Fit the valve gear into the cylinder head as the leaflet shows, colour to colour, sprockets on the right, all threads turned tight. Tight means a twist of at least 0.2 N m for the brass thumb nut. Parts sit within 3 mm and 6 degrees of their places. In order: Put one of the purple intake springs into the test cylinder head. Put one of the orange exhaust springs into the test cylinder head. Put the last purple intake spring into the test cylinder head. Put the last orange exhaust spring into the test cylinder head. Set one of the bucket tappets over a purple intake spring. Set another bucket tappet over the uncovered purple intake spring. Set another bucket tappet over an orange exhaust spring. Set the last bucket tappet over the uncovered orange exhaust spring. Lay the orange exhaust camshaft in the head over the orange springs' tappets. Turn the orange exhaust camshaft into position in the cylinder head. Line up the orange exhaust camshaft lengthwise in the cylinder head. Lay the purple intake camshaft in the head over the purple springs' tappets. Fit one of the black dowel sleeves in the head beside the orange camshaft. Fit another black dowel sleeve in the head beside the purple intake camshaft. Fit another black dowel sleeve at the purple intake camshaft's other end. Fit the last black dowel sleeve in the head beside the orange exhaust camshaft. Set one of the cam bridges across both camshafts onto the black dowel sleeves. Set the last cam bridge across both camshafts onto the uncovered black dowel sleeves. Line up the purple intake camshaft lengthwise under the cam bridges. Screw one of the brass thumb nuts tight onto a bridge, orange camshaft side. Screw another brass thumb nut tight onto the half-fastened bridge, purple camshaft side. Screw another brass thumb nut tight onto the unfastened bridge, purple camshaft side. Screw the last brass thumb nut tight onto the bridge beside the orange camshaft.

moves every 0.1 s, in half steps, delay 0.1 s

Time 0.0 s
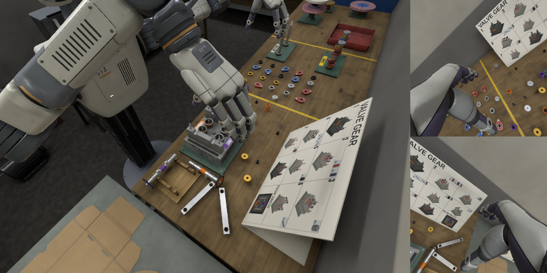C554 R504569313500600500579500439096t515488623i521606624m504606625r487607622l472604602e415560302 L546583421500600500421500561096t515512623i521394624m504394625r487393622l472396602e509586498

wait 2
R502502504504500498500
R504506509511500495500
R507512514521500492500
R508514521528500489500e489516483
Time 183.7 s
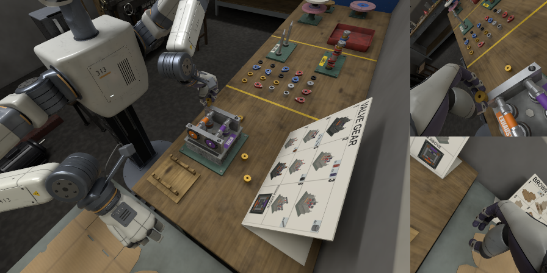C554 R458631277500600500582500443024t515527624i523566626m507567625r491540566l479539559e355588280 L496624380501600500438500421017t514470625i524438626m506437625r489458556l478459551e497540431

L500500500498586501500
L500500500500604500500e518500569
L502500499500616500500
L502500499500616500500e531522605
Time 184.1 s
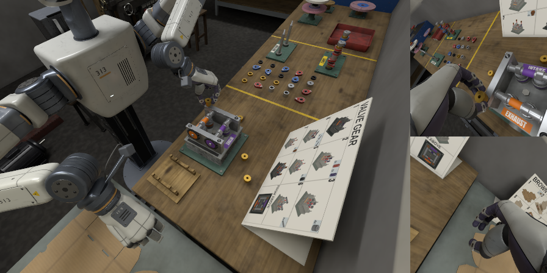C554 R458631277500600500582500443024t515527624i523566626m507567625r491540566l479539559e355588280 L496624380500600500403500474017t514470625i524438626m506437625r489458556l478459551e499539440

L503500501500618500500
L503500501500616500500e531554627
L502500499500612500500
L502500499500608500500
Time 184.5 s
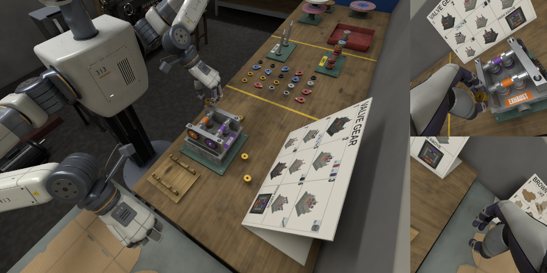C554 R458631277500600500582500443024t515527624i523566626m507567625r491540566l479539559e355588280 L496624380500600500415499553017t515470625i524438626m506437625r489458556l478459551e506547463

L503500501498600501500e512570592
L503500501498590501500t500487496i499507497r500499500l500499500
L502500499500584500500
L504500498500582500500e519566524
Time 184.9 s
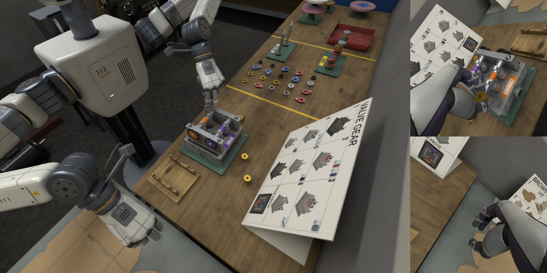C554 R458631277500600500582500443024t515527624i523566626m507567625r491540566l479539559e355588280 L496624380500600500468500595017t515470625i524438626m506437625r490457556l478458551e509560482

L504500498500584500500e527578509
L502500499500586500500e531584491
L502500499501592502500
L502500499501600502500
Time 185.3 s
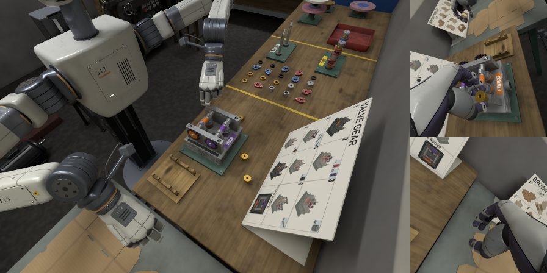C554 R458631277500600500582500443024t515527624i523566626m507567625r491540566l479539559e355588280 L496624380501600500528500596017t515470624i524438625m506437625r490457556l478458551e514575485

L502500499501608502500
L501500497501614502500t498488497i498509498m500504499
L501500497503618501500e524510399
L499500498503618501500
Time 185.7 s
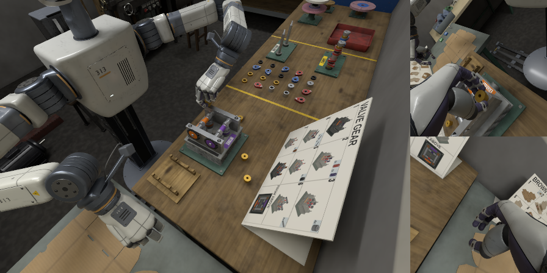C554 R458631277500600500582500443024t515527624i523566626m507567625r491540566l479539559e355588280 L496624380501600499586500551017t515469624i524437626m506437625r490457556l478458551e519582473

L499500498503620501500e511500386
L499500498503620501500
L499500498503620501500e497496393
L499500498504618500500t499491498i499507498e488474406
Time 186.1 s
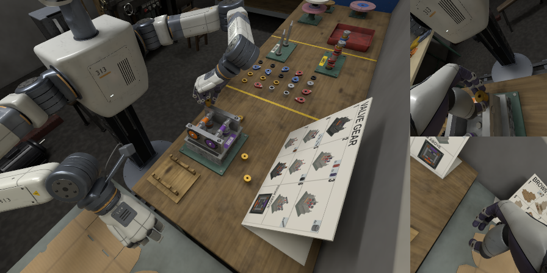C554 R458631277500600500582500443024t515527624i523566626m507567625r491540566l479539559e355588280 L496624380500600498596499471017t514469625i524438626m506436626r490457556l478458551e522583452

L499500498504602498500t500497499i500502499m500502499e482458422
L499500498504578498500t501501500i500499500m500499500e484462448
L500500500502524499500t500503500i500497500m500497500
L500500500503468501500t500505500i499495500m500495500e500490513
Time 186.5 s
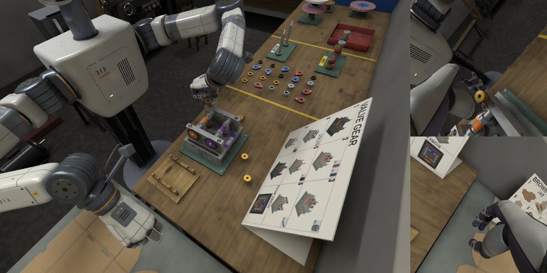C554 R458631277500600500582500443024t515527624i523566626m507567625r491540566l479539559e355588280 L496624380500600499560499420020t515471625i524436626m506435626r490457556l478458551e519577438

L501500502502422499500t500505500i499494500m500494500r500500503l500500502
L501500502502398499500t500502500m500498500r500502506l501502505e507496574
L499500503500386500500i500499500r500501504l500501503
L499498503500384500500r500503504l501502505e502500599
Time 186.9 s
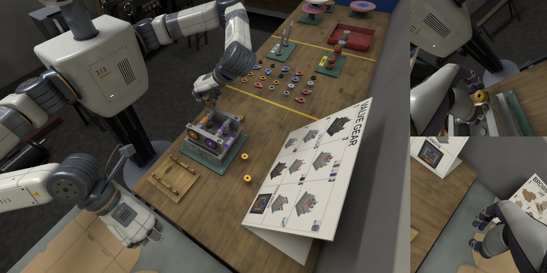C554 R458631277500600500582500443024t515527624i523566626m507567625r491540566l479539559e355588280 L497624380501600500594499465030t515475625i524430626m506430626r490458560l478459555e520576445

L498498501500382500500r500501504e494496607
L500498500498384501500r500502503
L500500500498382501500r500500502l500500502e478490606
L499500503498384501500r500500502
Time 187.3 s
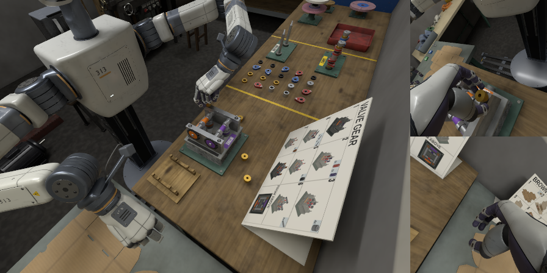C554 R458631277500600500582500443024t515527624i523566626m507567625r491540566l479539559e355588280 L497624380501600501589499545029t515475625i524431626m506431625r490460564l478461558e519576466

L498498501498392501500e470476579
L498498501498400501500l501500500
L497500499500408500500
L497500499500414500500e474458524
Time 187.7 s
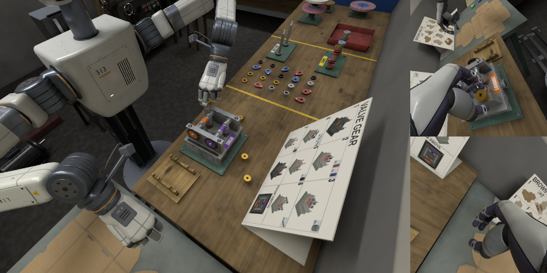C554 R458631277500600500582500443024t515527624i523566626m507567625r491540566l479539559e355587280 L497624381500600500534500594029t515475625i524431626m506431625r490460566l479461559e513571482

L500498500500418500500
L500498500500418500500
L500500500500416500500e497470479
L499500498500416500500e511492463
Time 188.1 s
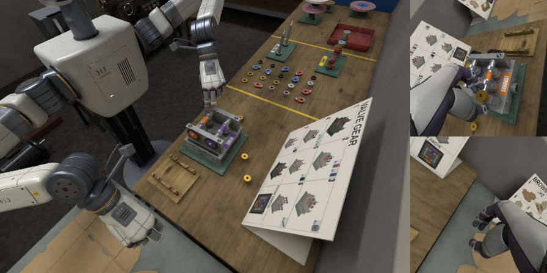C554 R458631277500600500582500443024t515527624i523566626m507567625r491540566l479539559e355588280 L496624381500600501477499597029t515475625i524431626m506431625r490460566l479461559e509562485

L501500497500408500500e524502439
L502500499500398500500
L501500497499388498500
L499500498499384498500
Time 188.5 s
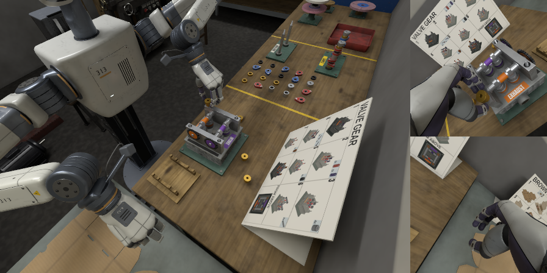C554 R458631277500600500582500443024t515527624i523566626m507567625r491540566l479539559e355588280 L497624381499600500421499562029t515475625i524431626m506431625r490460566l479461559e512560474

L499500498500382500500e476440369
L499500498503382501500t500498500i500504500m500502500e465442377
L500500500503382501500t500494500i500507500m500505500
L498500501503384501500i500508500m500505500e468476407
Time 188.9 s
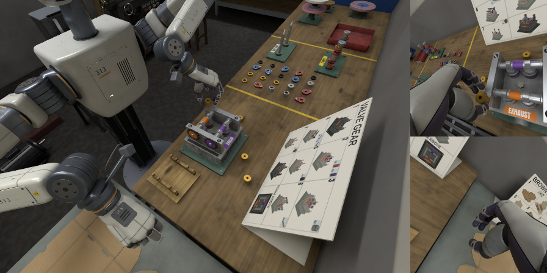C554 R458631277500600500582500443024t515527624i523566626m507567625r491540566l479539559e355588280 L497624380500600499401500484027t514474625i524433626m506432625r490460566l479461559e508548449

L501500502503394501500t501499500i500508500m500505500e462470427
L502500499500412500500i500508499m500505500
L500500500500458500500t502500499i500502499m500505500
L500502500501516502500t501496499i499504499m500501499e496494506
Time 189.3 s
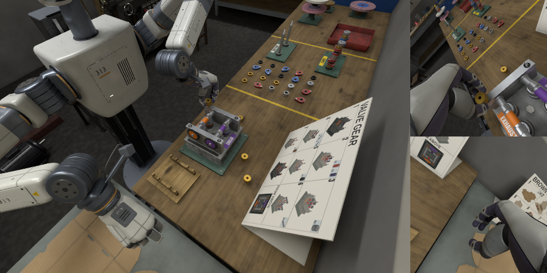C554 R458631277500600500582500443024t515527624i523566626m507567625r491540566l479539559e355588280 L497624380501600499433500426019t514474625i524440626m506438626r490460566l479461559e501543434

L498500501501568502500t500491498i499506498m500503498r500500499
L498500501501598502500t500488497i499507498m500503498r500500497l500500497
L498500501500612500500
L499500503500616500500t499488497m500504498r500500497l501500497
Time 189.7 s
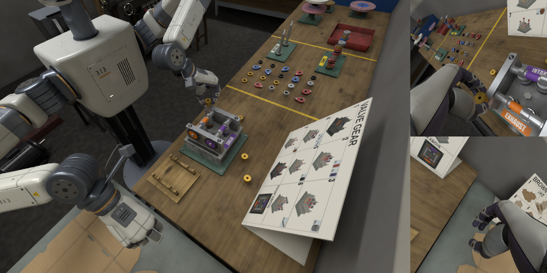C554 R458631277500600500582500443024t515527624i523566626m507567625r491540566l479539559e355588280 L497624380500600500406500466017t515472624i525441626m506438625r490460564l479461558e502543439

L499500503500618500500t499487497i498508498m500505498r500500497l501499498
L501500502500618500500t499486497l501499498
L502500504500614500500i498509497r500500497l500500498
L502500504500610500500l500500498e515570622
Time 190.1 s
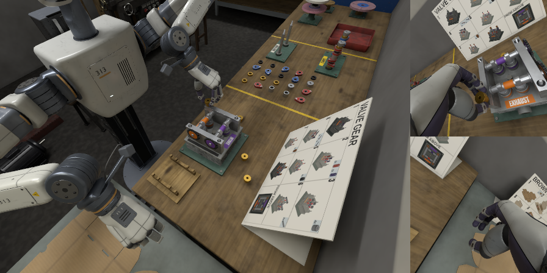C554 R458631277500600500582500443024t515527624i523566626m507567625r491540566l479539559e355588280 L496624380500600500412500547017t515472625i525441626m506439625r490460561l479460555e509551461

L503500505500604500500r500499497l500500498
L503500505498598501500
L504500505498590501500t498488497m500506498r500499498l500499498
L504500505498588501500
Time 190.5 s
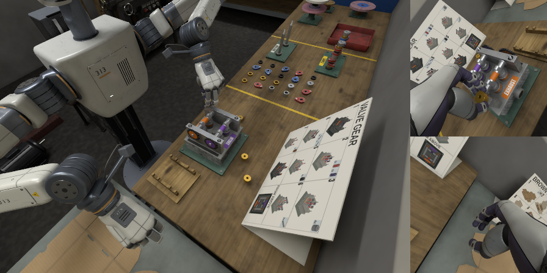C554 R458631277500600500582500443024t515527624i523566626m507567625r491540566l479539559e355588280 L496624380500600500464500593017t516471625i525440626m506438625r490459558l479460553e511564481

L505500502501588502500e511550514
L505500502501586502500t498489497m499507497r500499499l500499499e521560497
L505500502501592502500
L505500502499594503500
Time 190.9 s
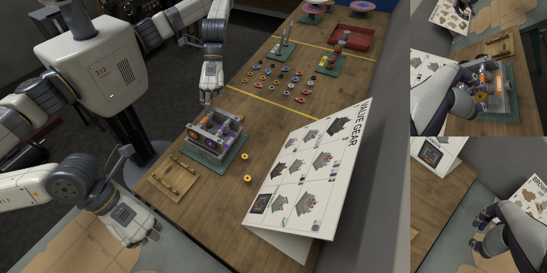C554 R458631277500600500582500443024t515527624i523566626m507567625r491540566l479539559e355588280 L496624380500600501517499599017t515471625i525440626m506437626r490459557l478459551e514575485

L505500502498602501500r499498499
L505500502498610501500
L505500502501616502500e524510404
L506500499501618502500
